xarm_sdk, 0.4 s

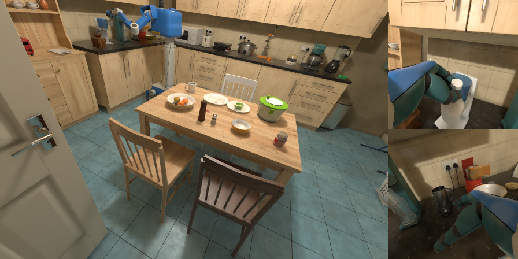R 478 -201 171, 39 73 -56, 88 -47 0, 96, tips 15 -12 123, 21 106 124, 4 106 125. L 528 453 345, 68 -47 -56, -69 -68 -26, 9, tips 15 -32 124, 21 -56 125, 4 -57 125. Base. Camera -1747 2120 525, 36 -73 -58, -85 -51 12
right.set_servo_cartesian([478.1, -201.2, 171.3, -179.9, -55.9, 62.1])
right.set_gripper_position(850)
right.move_thumb(15.0, -12.0, 123.1)
right.move_index(21.2, 105.6, 124.2)
right.move_middle(4.0, 106.3, 125.3)
left.set_servo_cartesian([528.0, 453.3, 344.9, -155.0, -51.7, -65.7])
left.set_gripper_position(83)
left.move_thumb(14.6, -32.2, 124.2)
left.move_index(20.6, -56.2, 124.8)
left.move_middle(4.2, -57.0, 125.0)
base.move(0.0, 0.0, 0.0)

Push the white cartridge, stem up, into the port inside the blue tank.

right.set_servo_cartesian([478.1, -201.4, 171.2, -179.9, -55.9, 62.1])
left.set_servo_cartesian([551.5, 468.7, 412.5, -154.0, -51.7, -65.7])
left.set_gripper_position(0)
left.move_thumb(14.8, -47.2, 120.2)
left.move_index(20.2, -50.2, 122.7)
left.move_middle(4.4, -52.9, 123.2)
